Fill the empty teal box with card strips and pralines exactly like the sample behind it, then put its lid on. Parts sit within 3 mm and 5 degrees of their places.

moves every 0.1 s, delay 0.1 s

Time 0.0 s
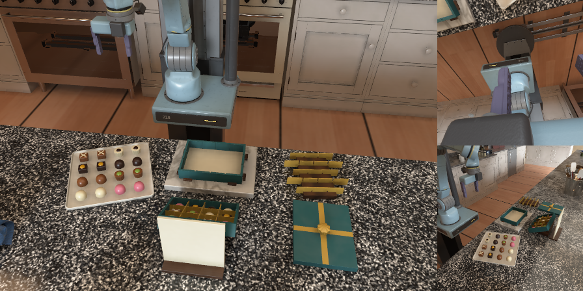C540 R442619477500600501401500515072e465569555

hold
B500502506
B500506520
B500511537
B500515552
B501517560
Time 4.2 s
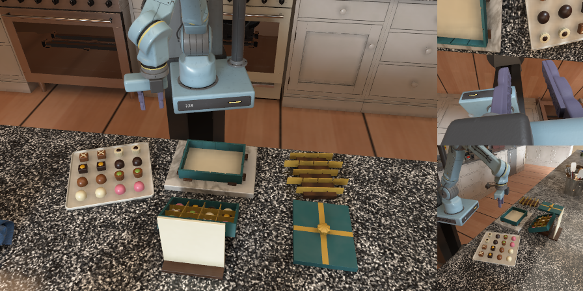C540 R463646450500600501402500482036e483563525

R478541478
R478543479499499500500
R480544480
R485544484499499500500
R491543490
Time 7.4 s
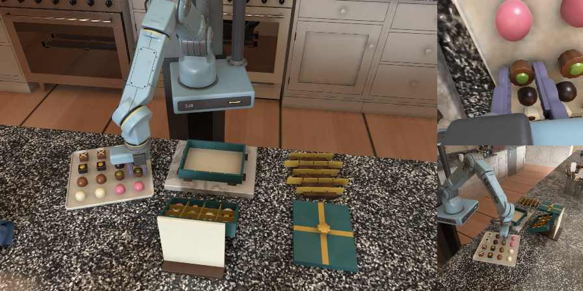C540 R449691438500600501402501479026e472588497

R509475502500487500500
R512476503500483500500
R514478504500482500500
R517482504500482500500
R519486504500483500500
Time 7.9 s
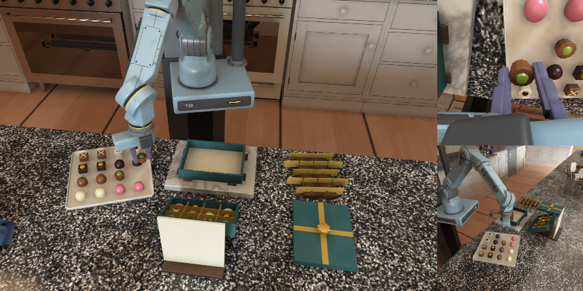C540 R454677439500600501410500456026e473580504

R521489505500483500500
R524493506500483499500
R526496506500482499500
R527499506500482500500e512495505
R529500506500483500500
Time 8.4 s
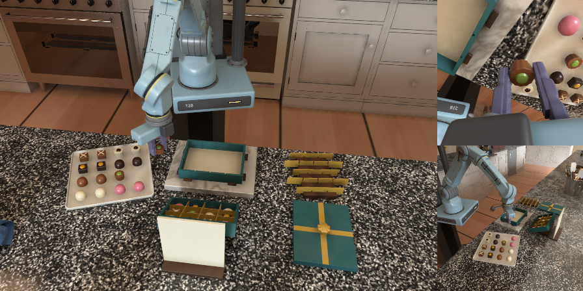C540 R466672442501600501429501429026e476575509

R529500507500483500500
R528500507500483500500
R527500506500483500500
R527501506500482500500
R525502506500482500500
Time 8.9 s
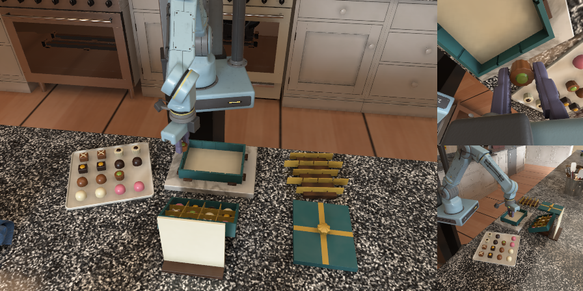C540 R483672446500600501459501409026e483572511

R524504506500484500500
R523506506500486499500
R518506504500489499500
R511505502500493500500
hold
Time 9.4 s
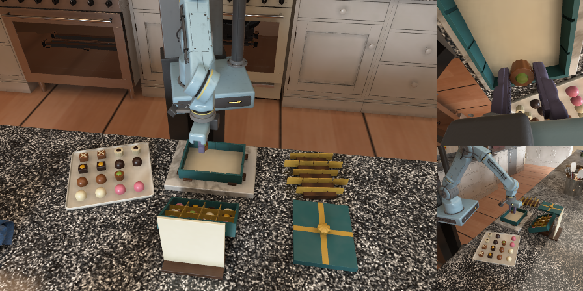C540 R494674448501600501483501401026e485572511

hold
R500500500500500500500
hold
R500501500
R499510499
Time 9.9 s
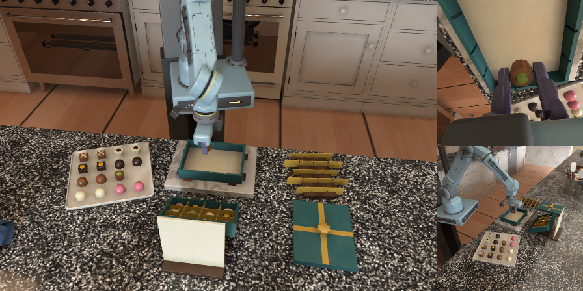C540 R495675448500600501486501401026e486573511

R499519498500500501500
R499523498
R500521500
R500516500
R500511499
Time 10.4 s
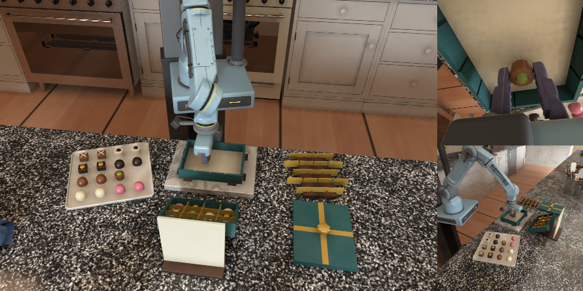C540 R495685448500600501486501401026e486578506

R500506500
R500504500500500500510
R500501500500500500506
R500500500
hold
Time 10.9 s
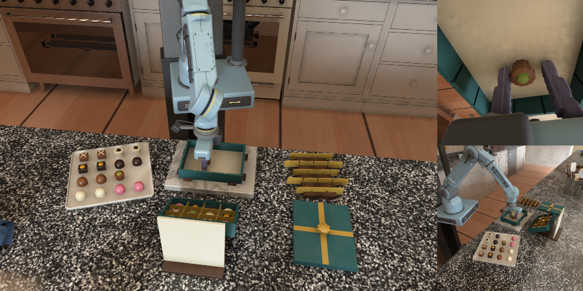C540 R495687448500600501486501401036e486579505

hold
hold
hold
hold
R500498501
R500495501
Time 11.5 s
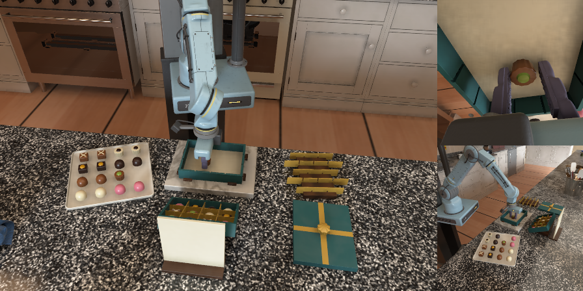C540 R495687448500600501486501401032e486578505

R500487501
R497479499
R481478494500498500500
R463482487500495500504
R453490484500494500500
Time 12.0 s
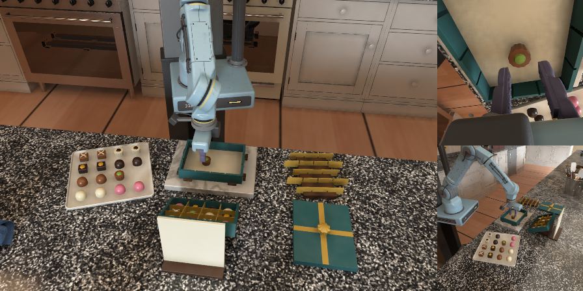C540 R489679446499600501489500401032e481575508

R452495483500494500500
R451498483500494500500
R450500482500494500500
R451500483500494500500
R451500483500494500500
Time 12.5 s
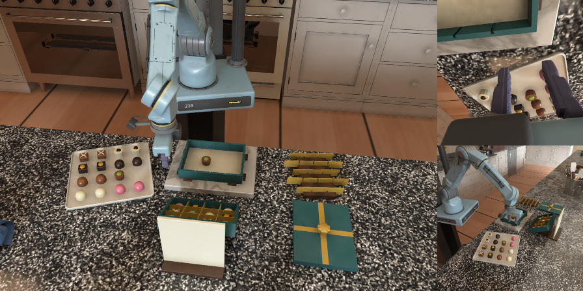C540 R465676438500600501499501400036e469579505

R451500483500494500500
R451501483500494500500
R451502483500494500500
R452504483500494500500
R458512485500494500500
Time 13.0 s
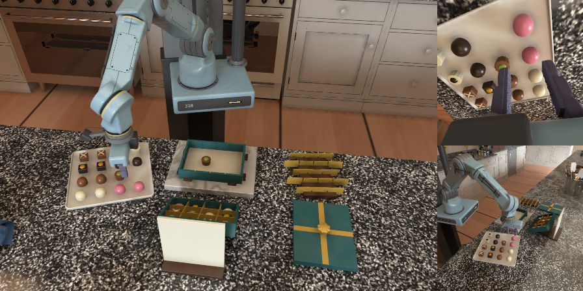C540 R435677428500600501512501401036e451593499

R465520487500494500500
R477520492500495500500
R488515496500497500500
R496507499
hold
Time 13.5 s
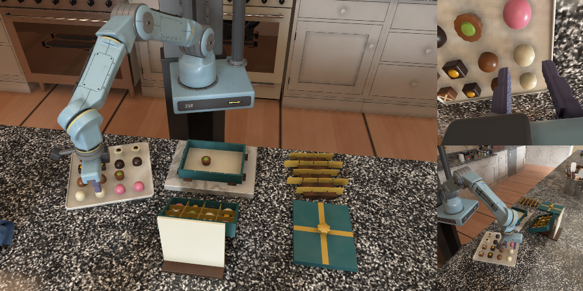C540 R422685423501600501521501402036e444604495

R500500500
hold
R500502500
R501507499
R501513498499500500500
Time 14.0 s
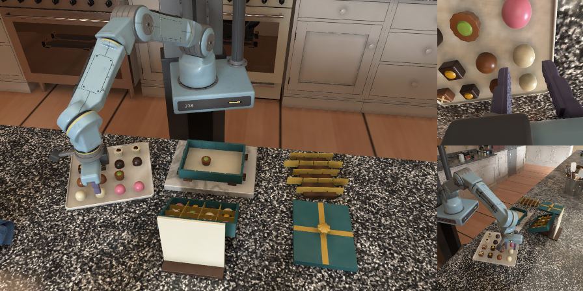C540 R421686423500600501520501402036e444604495

R501514498
R500512500
R500509500
R500506499
hold
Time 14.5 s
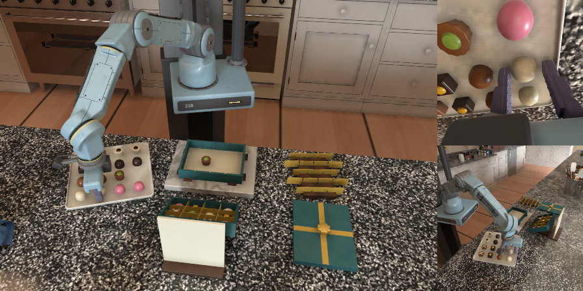C540 R422692423500600500520500402036e444607493

hold
R500499500500500500487
hold
R500500500
hold
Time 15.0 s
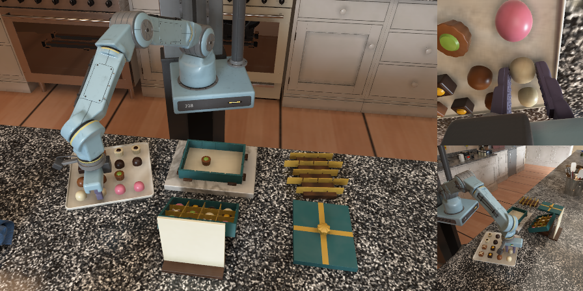C540 R422692422500600500520500402028e444607493

R500500500500500500492
hold
hold
hold
R500489500
R502477501
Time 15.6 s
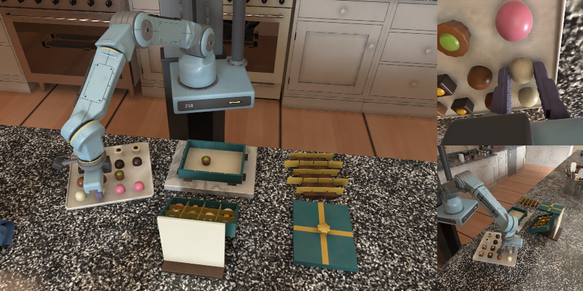C540 R422692423501600501520500402026e444607493

R513468504500502500500
R526466508500505500500
R538473511500506500500
R544483513500506500500
R548493514501505500500e529474509
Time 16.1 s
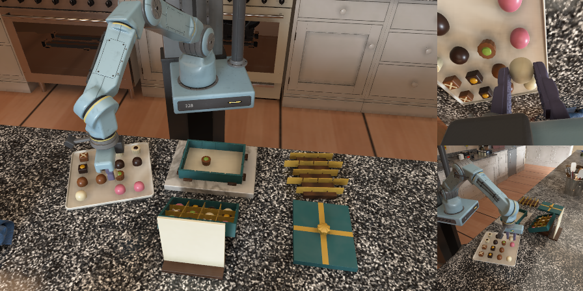C540 R437676427500600500512500401026e453591499

R549498515501505500500
R550500514500506500500
R549500514500506500500
R550500515500505500500
R549500515500505500500
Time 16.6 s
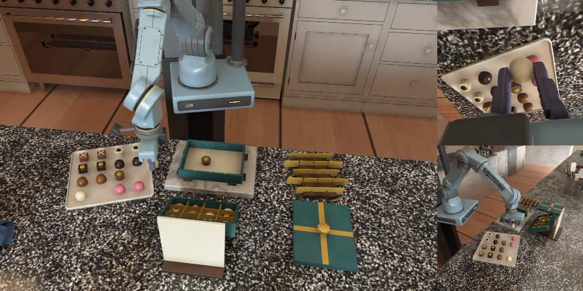C540 R464676435500600500502500400026e469581503

R549500515500505500500
R549500514500505500500
R550500514500506500500
R549500514500506500500
R546502514500505500500
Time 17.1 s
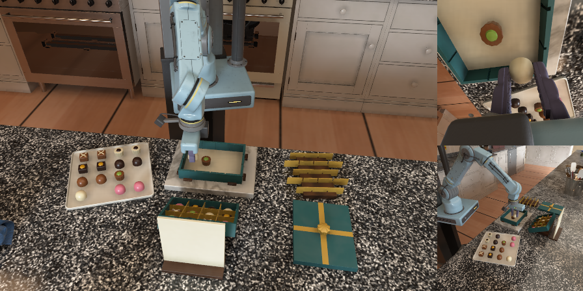C540 R489676442499600500492500400026e480576506

R541505513501504500500
R530507509501503499500
R518507505500502499500
R508504502
hold
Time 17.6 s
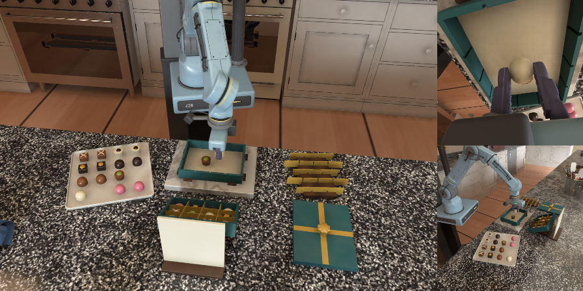C540 R505679447500600501486501401026e491576508

hold
hold
hold
R500507500
R499514500
R499517499
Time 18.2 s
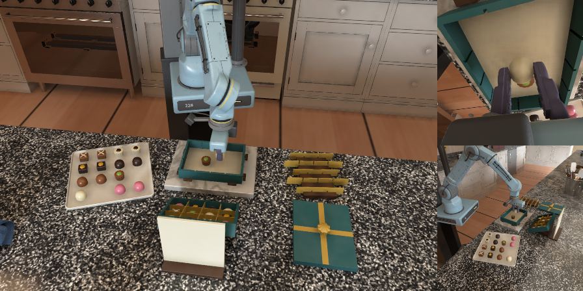C540 R505681447500600501486501401026e491576507

R499514500
R500511500
R500508500
R500505500
R500502500500500500510
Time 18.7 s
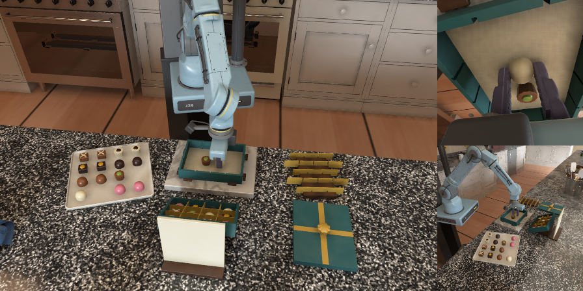C540 R505687446500600501486501401026e491579504

R500501500500500500506
hold
hold
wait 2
R500498500
R501494501
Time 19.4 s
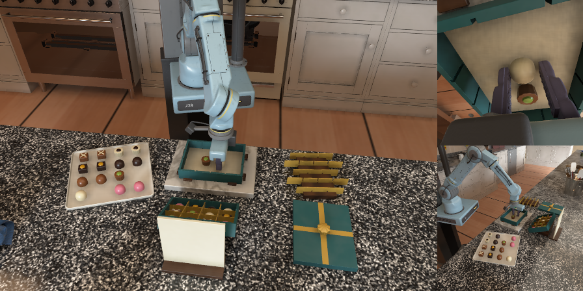C540 R505687447500600501486501401032e491580503

R501486501
R497479501
R479478500500498500500
R461482500500496500500
R450489500500495500500
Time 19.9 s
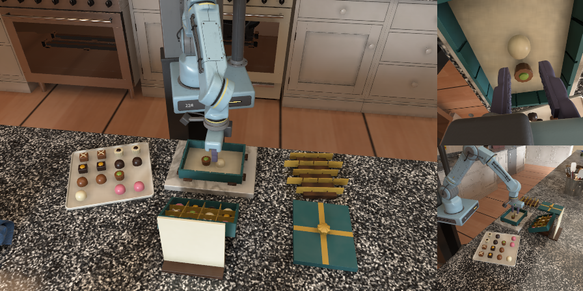C540 R499679447500600500489500401032e489576507

R449495500500494500500
R448499500500494500500e475499503
R448500500500495500500
R447500500500495500500
R447501500500495500500
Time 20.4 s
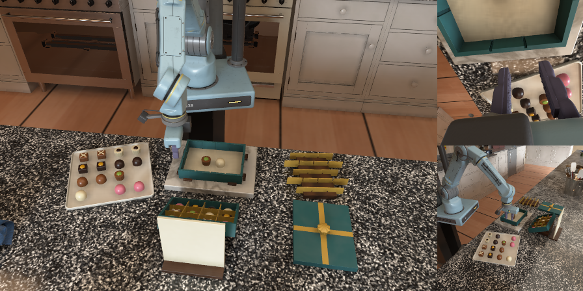C540 R468676447500600500500500400032e471574511

R448501500500495500500
R448500500500494501500
R447499500500494501500
R448500500500495500500
R448501500500495500500
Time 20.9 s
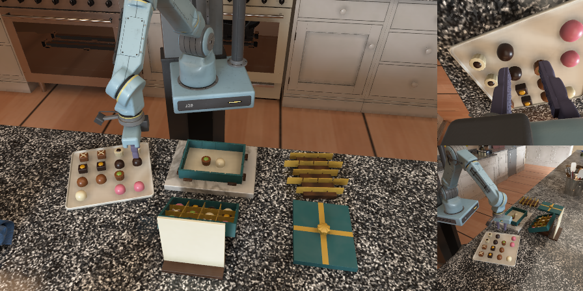C540 R440677447500600500510500401032e455577512

R449504500500495500500
R455512500500494500500
R463520500500494500500
R475520500
R487515500500498500500
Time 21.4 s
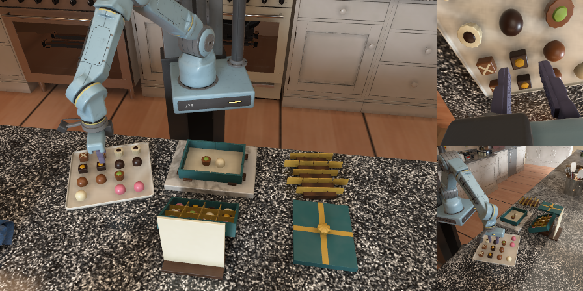C540 R418683448500600501519500402032e443584511

R496507500
hold
hold
R500507500
R500514500
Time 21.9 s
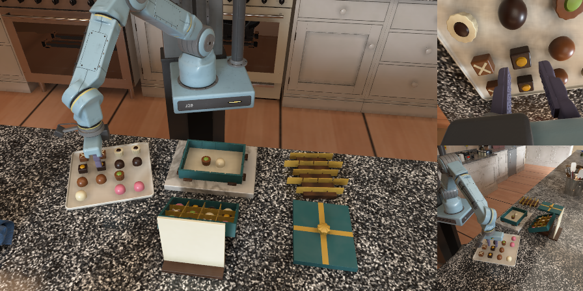C540 R416686448500600500521500402032e440587510

R501515500
R501512499
R500509499
R500505499
hold
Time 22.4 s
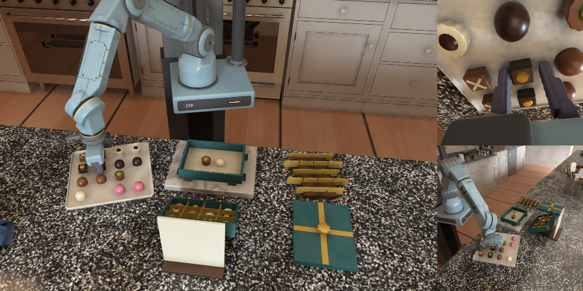C540 R417693448500600501521500402032e439591507

R500500500
R500500500500500500487
hold
R500500500
hold
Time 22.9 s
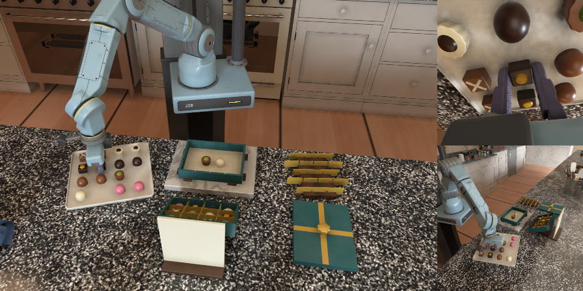C540 R417693448500600501521500402024e439591507

R500500500500500500491
hold
hold
R500500500500500500504
hold
hold
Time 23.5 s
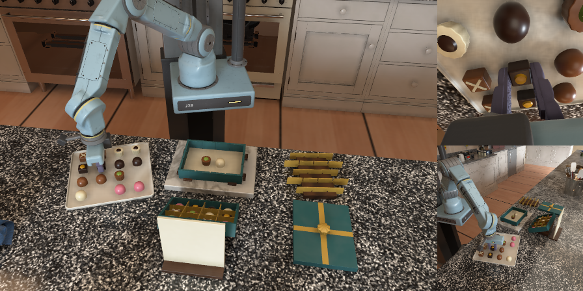C540 R417693448500600500521500402023e439591507

hold
hold
R500489500
R502477500
R514467500500502500500
R528466499500504500500
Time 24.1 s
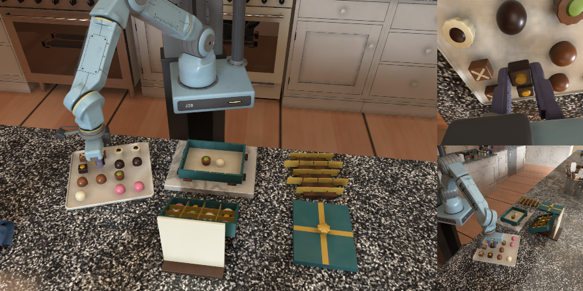C540 R419684448500600500519500402023e442586510

R540474499500505500500
R547483499500506500500
R550493499500505500500
R551498499500505500500
R552500499500505500500
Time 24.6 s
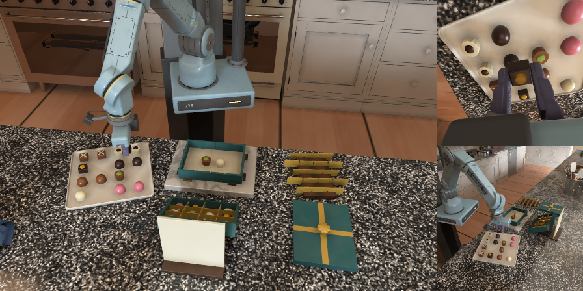C540 R444676447500600500510500400023e457577512

R552500499500505500500
R551500499500504500500e531495497
R552500499501504500500
R553500499500505500500
R552500499500505500500
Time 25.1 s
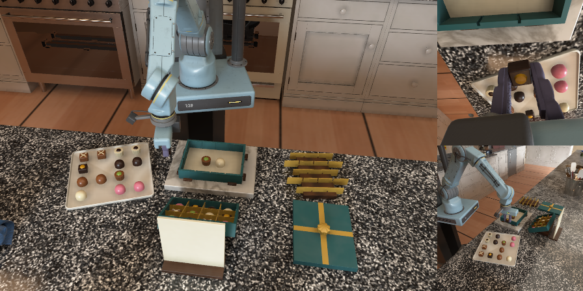C540 R470676446500600501502501400023e470574510

R551500499500505500500
R552500499500505500500
R553500499500505499500
R551500499500504499500
R549503499500504500500
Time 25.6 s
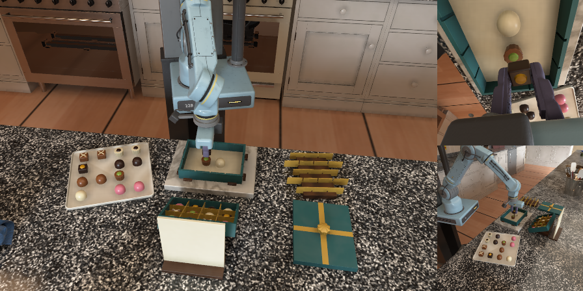C540 R498676445500600500492500400023e485575509

R544505499500505500500
R532507499
R518507499500502500500
R508504500
hold
